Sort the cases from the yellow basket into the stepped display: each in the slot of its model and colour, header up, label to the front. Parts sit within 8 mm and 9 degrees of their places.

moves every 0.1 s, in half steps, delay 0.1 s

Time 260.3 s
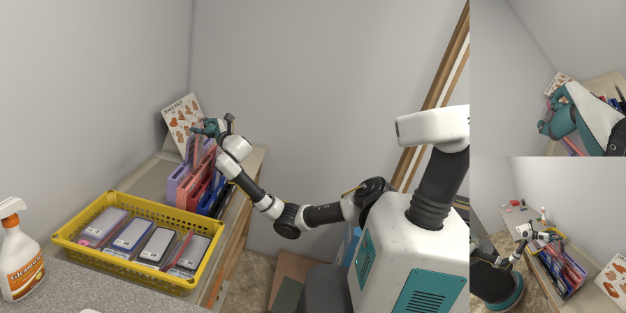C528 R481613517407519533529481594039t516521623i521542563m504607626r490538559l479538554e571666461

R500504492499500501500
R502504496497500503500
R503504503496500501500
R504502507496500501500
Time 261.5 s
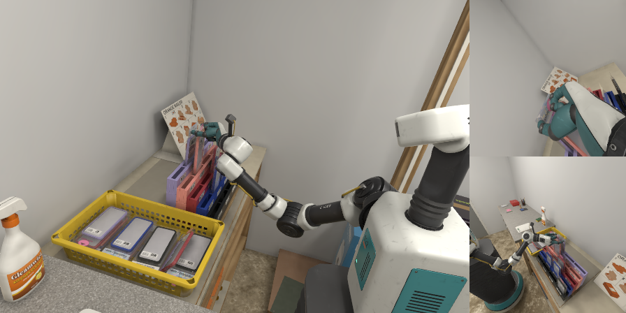C528 R481617520407520531529490595039t515521623i521542563m504607626r490538559l479538554e574666463

R501506501
R501508499
R502508496
R502508496
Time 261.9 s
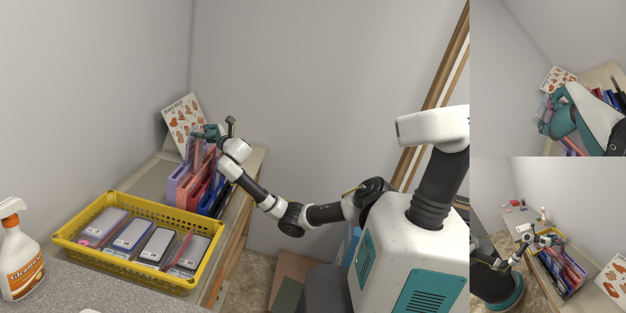C528 R481620521407520531529491595039t515521623i521542563m504607626r490538559l479538554e575666464

R503506497
R503508497
R504508496
R504508496
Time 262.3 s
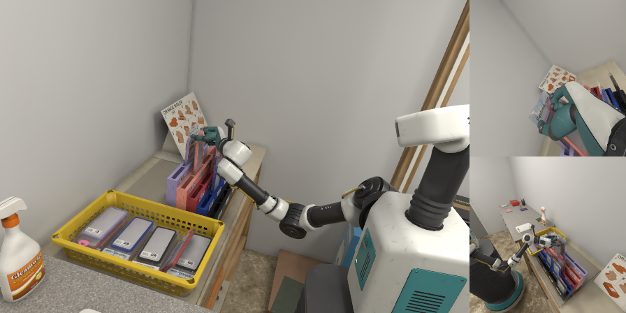C528 R481622521407520531529491595039t515521623i521542563m504607626r490538559l479538554e577667463

R503508497
R503508497
R503508497
R503508497
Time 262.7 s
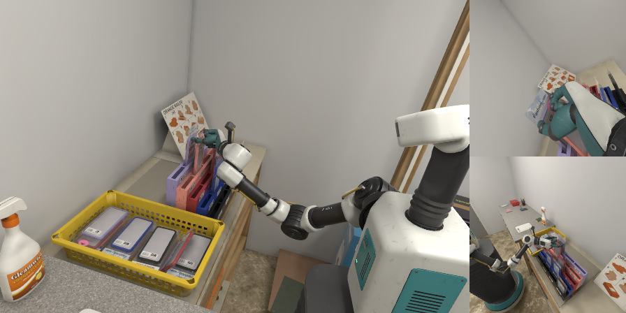C528 R482625521407520531529491595039t515521623i521542563m504607626r490538559l479538554e578668463

R503508497
R502508496
R502506496
R502504496
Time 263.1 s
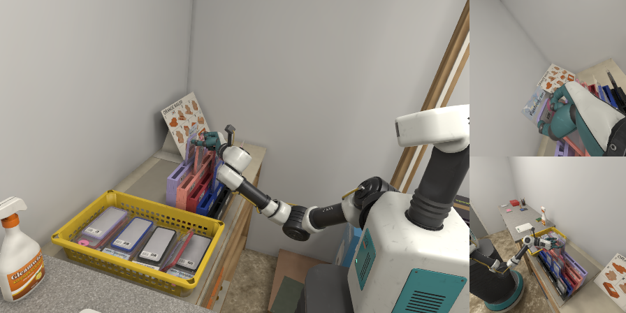C528 R482627521407520531529491595039t515521623i521542563m504607626r490538559l479538554e580669463

R503504497
R501504499
R501504499
R500502497
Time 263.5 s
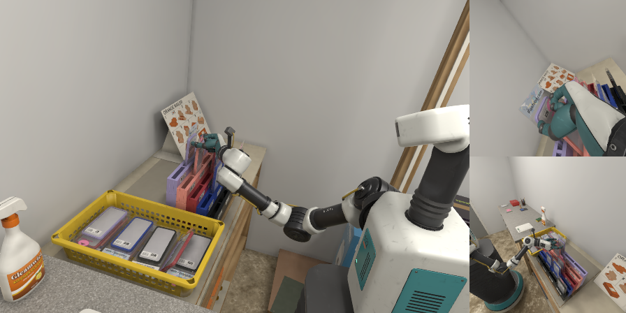C528 R482629521407520531529491595039t515521623i521542563m504607626r490538559l479538554e581669463

R502502496
R501496499
hold
hold
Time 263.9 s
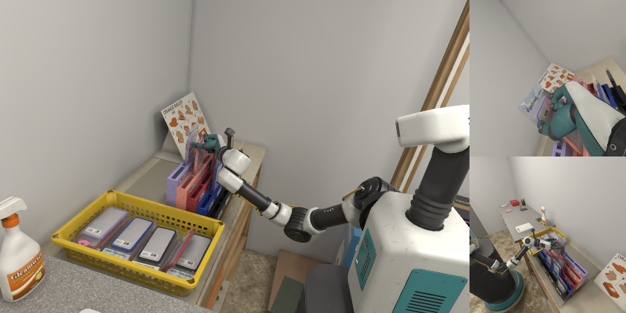C528 R482630521407520531529491595039t516521623i521542563m505607626r490538559l479538554e581670462

hold
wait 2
R502496496t500494500m500507498
Rt500489500m500510497
Rt500487500m500510497
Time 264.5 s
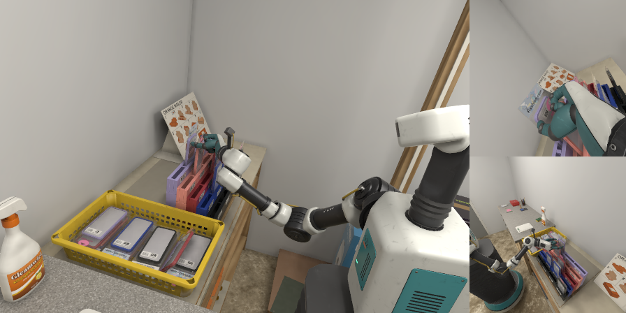C528 R482629521407520531529491595043t516519623i521542563m504610625r490538559l479538554e581670463

Rt499492500
Rt499499501m500502501
Rm500500501
Rm500499501
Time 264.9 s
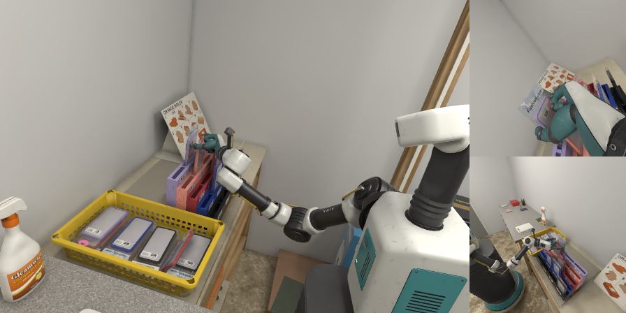C528 R482630521407520531529491595056t515509624i521542563m504618623r490538559l479538554e581670462

hold
hold
R507476496
R516452494
R529426490
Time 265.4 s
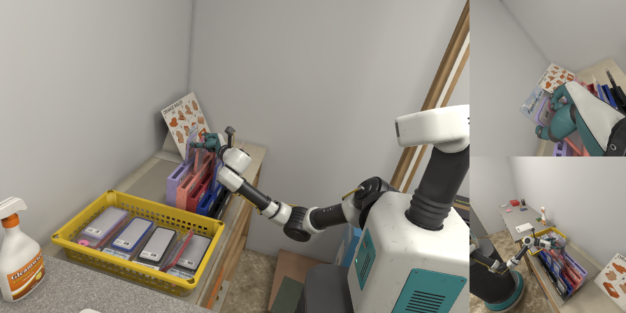C528 R483627520407520531529491595054t515511624i521542563m504617624r490538559l479538554e581669463

R534418483503496497500
R519418473506490486500
R492430464510486475500
R467452460513482470500
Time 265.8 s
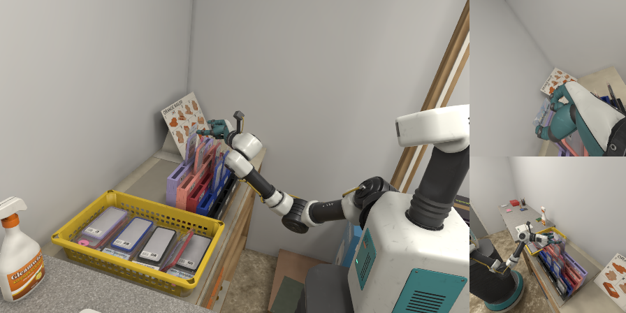C528 R487612517407525527525487596054t515511624i521542563m504617624r490538559l479538554e579664468

R453468462515480468500
R448482466513480467500
R449488467512480465500
R449496467510480467500
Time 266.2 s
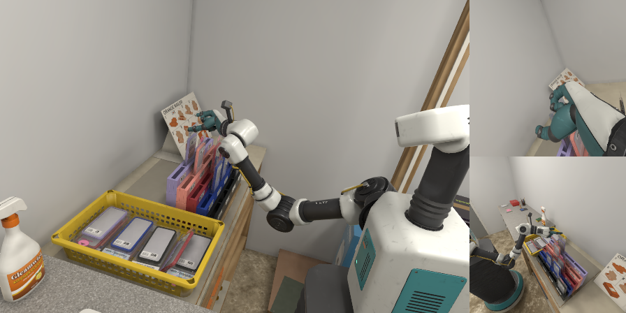C528 R477608510412544518507474596054t515511624i521542563m504617624r490538559l479538554e564660462

R449502467510482467500
R451512466509482465500
R455522468509482465500
R459536469506482465500
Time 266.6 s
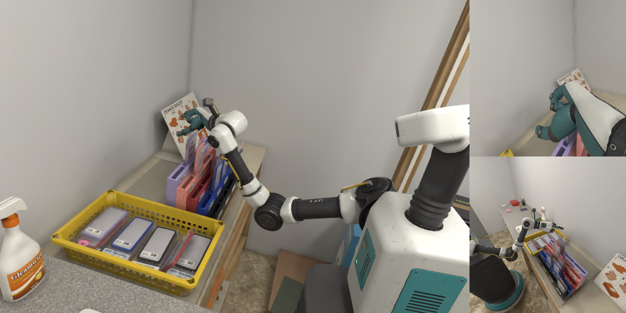C528 R467610503423563510487469594054t515511624i521542563m504617624r490538559l479538554e552653454

R466544471506484465500
R469552471505484463500
R472558474505484463500
R475564474505484463500
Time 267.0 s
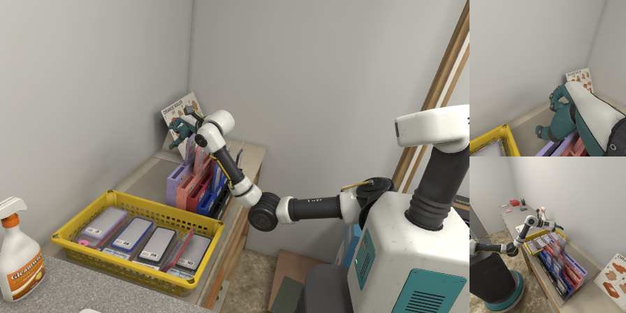C528 R460621498441580505468471590054t515511624i521542563m504617624r490538559l479538554e546650448

R476566476506484465500
R479564476505486466500
R481558479503488470500
R487546482503490476500
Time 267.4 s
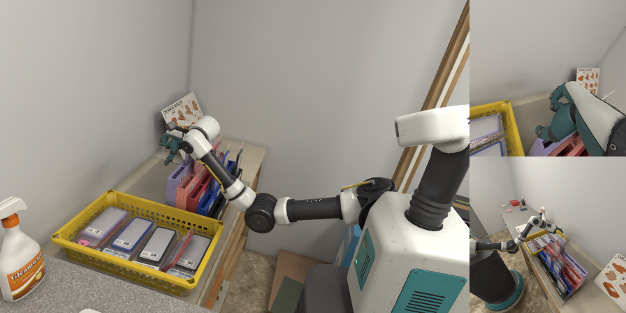C528 R456636493462592502453478585054t515511624i521542563m504617624r490538559l479538554e543648444

R489534485502492482500
R495514491502496490500
hold
R503496497
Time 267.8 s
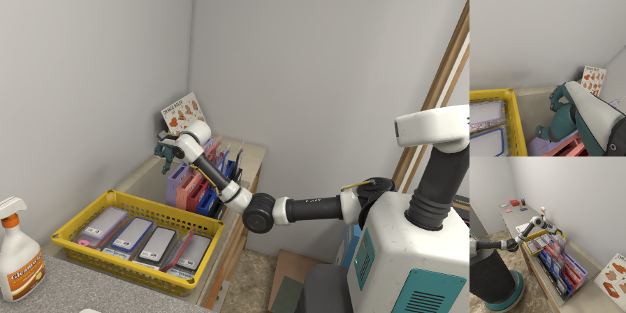C528 R454643491472596502446483583054t515511624i521542563m504617624r490538559l479538554e541646441

hold
hold
hold
B501500501
B506503510
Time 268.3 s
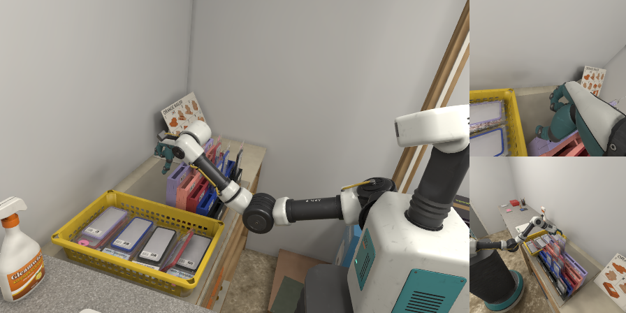C528 R454642491472596502447483583054t515511624i521542563m504617624r490538559l479538554e541646441

B516507525
B527512540
B532514548
B531514547
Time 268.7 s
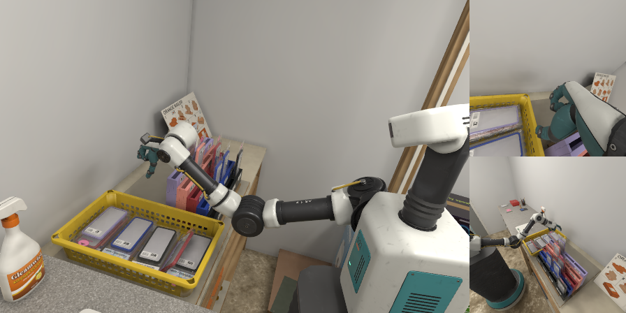C528 R438642477471596499440482578054t515511624i521542563m504617624r490538559l479538554e530646435

B524511536
B513506519
hold
hold
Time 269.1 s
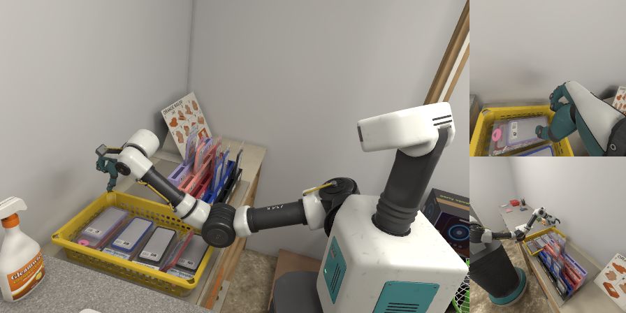C528 R418643458473596498433483573054t515511624i521542563m504617624r490538559l479538554e513646424

hold
hold
hold
hold
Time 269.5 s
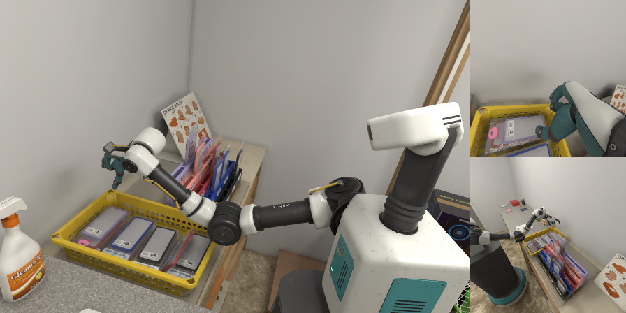C528 R421642460472596497434483573054t515511624i521542563m504617624r490538559l479538554e514646424

hold
hold
hold
hold
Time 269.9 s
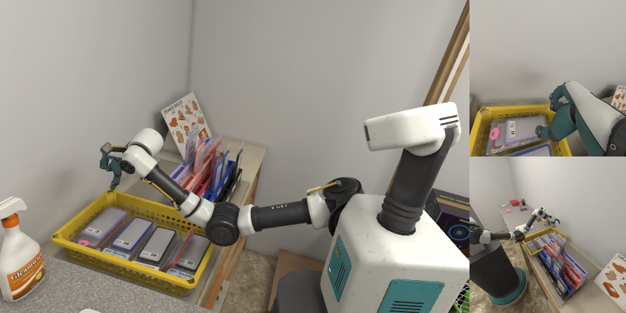C528 R420642459472596497434483573054t515511624i521542563m504617624r490538559l479538554e514646424

R498504504500494497500
R497514511503488495500
R495524521505482490500
R494530527505476488500
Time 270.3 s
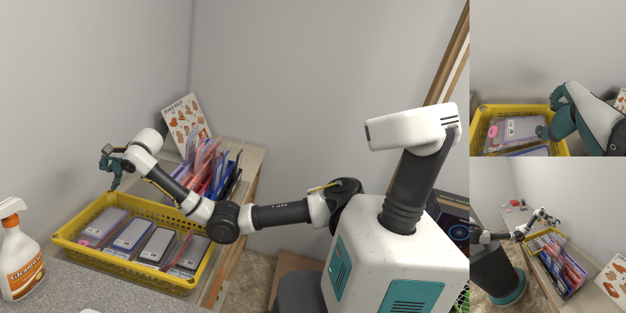C528 R420645461475597497429484569054t515511624i521542563m504617624r490538559l479538554e514646425

R493534531505470485500
R495540534505468485500
R494542532506468486500
R495542534508468485500
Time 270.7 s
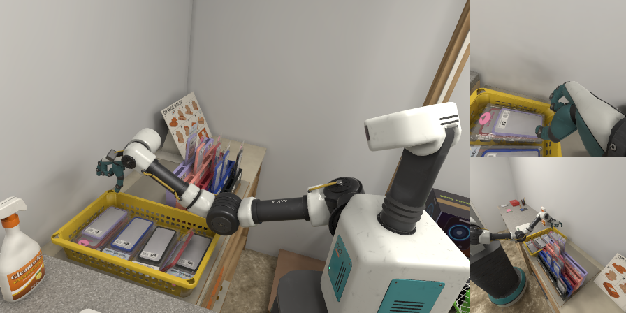C528 R418653468486599496415490552054t515511624i521542563m504617624r490538559l479538554e514643431

R497540532508468485500
R498536528506470486500
R502530523505476490500
R502522517505482493500
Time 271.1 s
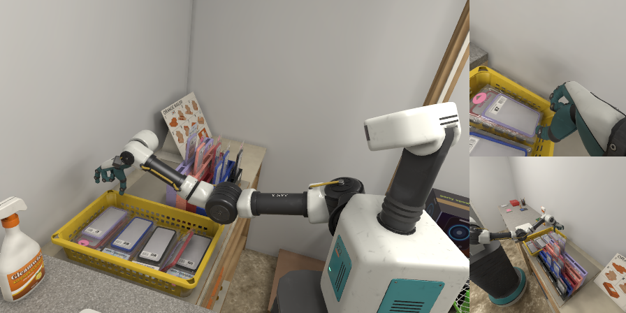C528 R418662475497600499405498532054t515511624i521542563m504617624r490538559l479538554e512637436

R502512509502488496500
hold
hold
hold
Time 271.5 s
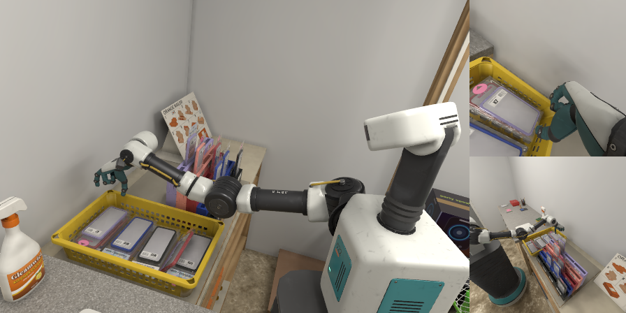C528 R417665477500600500403500525054t515511624i521542563m504617624r490538559l479538554e512633438

hold
hold
hold
R506496497
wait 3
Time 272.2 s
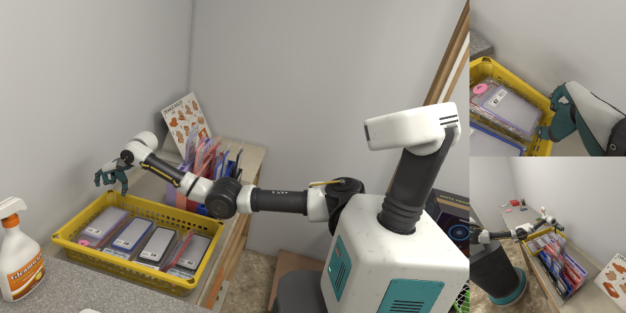C528 R418665477500600500403500526054t515511624i521542563m504617624r490538559l479538554e512633438

R501498477503500500500
R500502455504498499500
R498508426507496499500
R498510411510496496500
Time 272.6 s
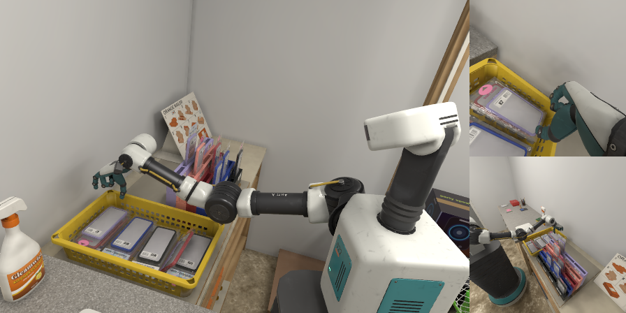C528 R417666471500600502403500525054t515511624i521542563m504617624r490538559l479538554e512636436

R500518398512494495500
R499524394514494495500
R498540405516492494500
R497552422516492494500
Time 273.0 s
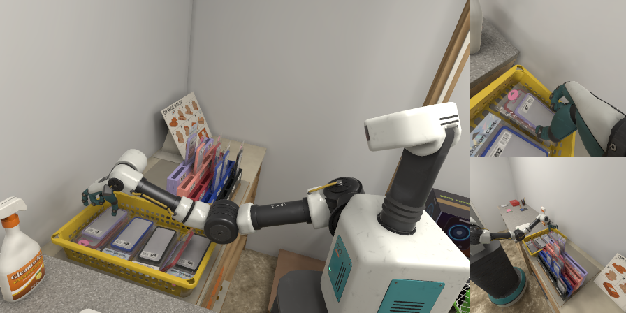C528 R417671452503599511402501521054t515511624i521542563m504617624r490538559l479538554e512644424

R500556457512494495500
R502556482
R500542500
R499532501
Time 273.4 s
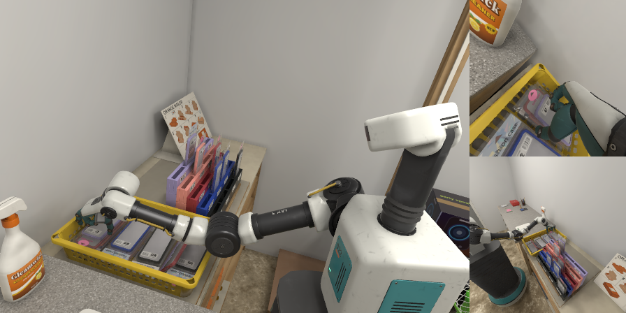C528 R416682444506598517402503518054t515511624i521542563m504617624r490538559l479538554e514648416

R497520500
R499514499
R504504496
R512500495
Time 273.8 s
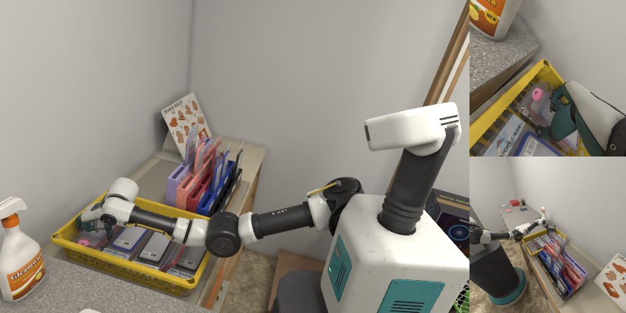C528 R415687445506598517402502518054t515511624i521542563m504617624r490538559l479538554e514648416

R512496495m499499500
R506494495m499498500
R497494484500498500500
R490494471
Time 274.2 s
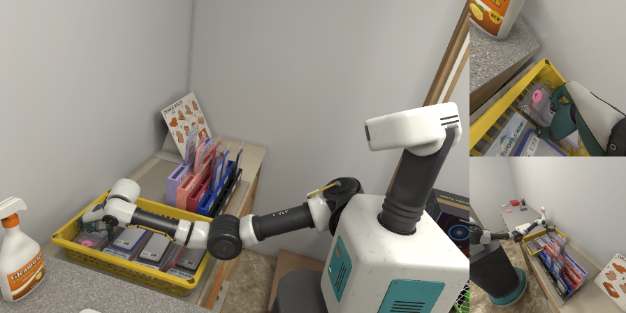C528 R417687444506598517402502518053t515511624i521542563m503616624r490538559l479538554e515650415

R488492462500496500500m501501500
R489492464500496500500
R493496477500496500500
R499504490
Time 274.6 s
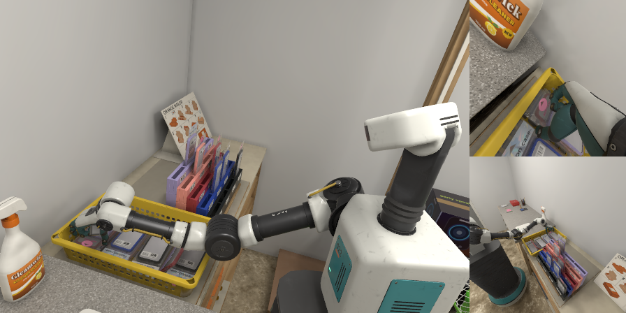C528 R414686437505598517401503515054t515511624i521542563m504616624r490538559l479538554e513648412

R503508500
R503514500
R503512500
R503508497
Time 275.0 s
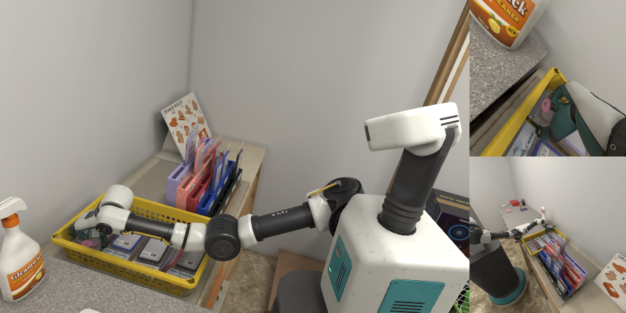C528 R414689437505598517401503515054t515511624i521542563m504617624r490538559l479538554e513647412

hold
Rm499500500
hold
Rm499499501
Rt500500501m500498501
Rt500509501m500490503
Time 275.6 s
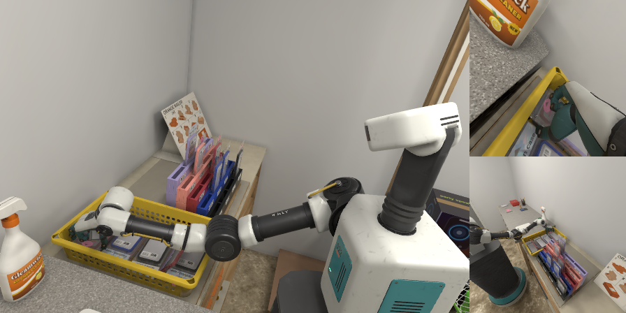C528 R414690437505598517401503515054t515511624i521542563m503617624r490538559l479538554e513648412

Rt500513500
Rt500517499
Rt501516497
Rt500514497
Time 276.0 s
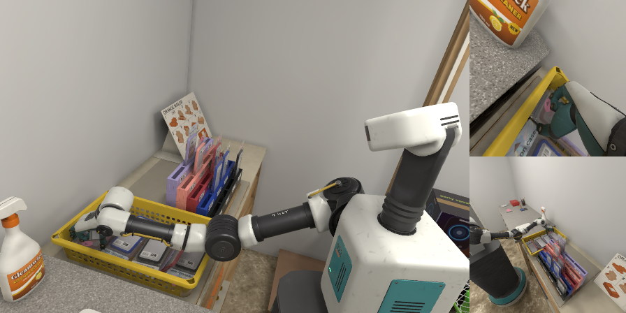C528 R414690437505598517401503515047t515517625i521542563m503615625r490538559l479538554e513648412

Rt500509497
Rt500500498
Rt499493500
Rt499487501
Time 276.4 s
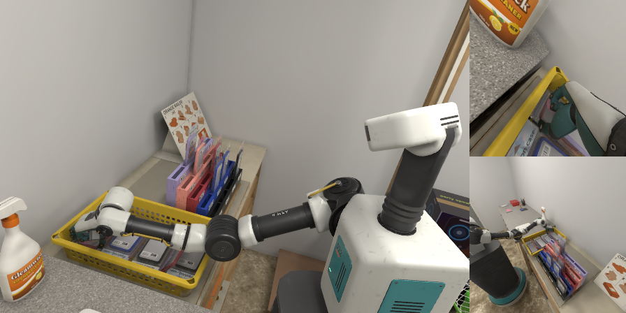C528 R414690437505598517401503515041t515522623i521542563m503613625r490538559l479538554e513648412

hold
Rt501499502
Rt501503501
Rt501505500
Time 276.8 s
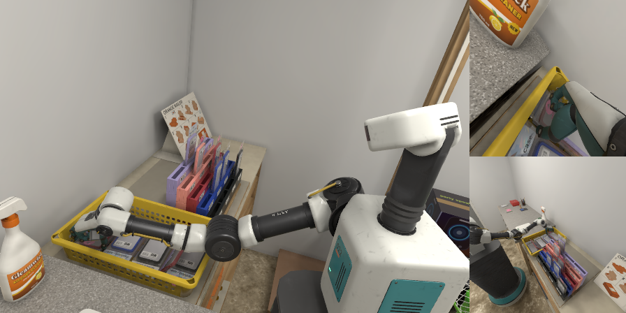C528 R414690437505598517401503515048t515512625i521542563m503609626r490538559l479538554e513648412

Rt501506499
R503486497t501508499
R504480499t500508499
R503480497t500507499
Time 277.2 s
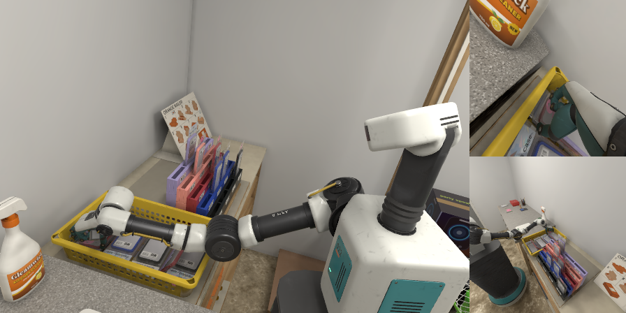C528 R414689437505598517401503515044t516517624i521542563m503610626r490538559l479538554e513648412

Rt499504500
Rt498500501
hold
hold
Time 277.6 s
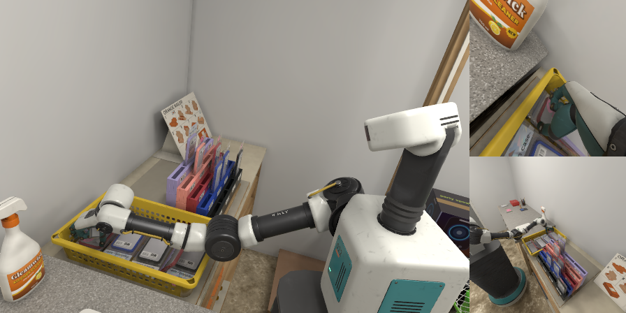C528 R414688437505598517401503515044t515518624i521542563m503611626r490538559l479538554e513648412

hold
Rt501498500m501496500
Rt501497500m501490502
Rt502497500
